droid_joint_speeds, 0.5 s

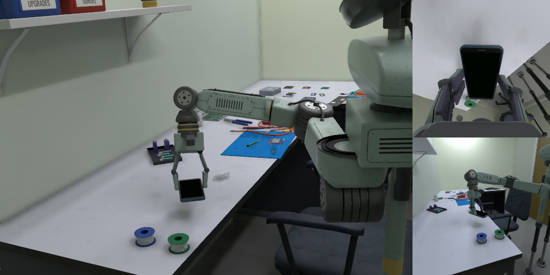R joints 87 98 -81 85 114 -101 76, 624 -326 87, -2 28 -96, -96 -26 -5, 69. Torso joints 534. Camera 352 851 589, 17 -94 -29, -98 -16 -7

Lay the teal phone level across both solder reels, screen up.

[-0.22, 0.10, -0.09, 0.12, 0.09, -0.01, -0.38, 0.50, 0.001]
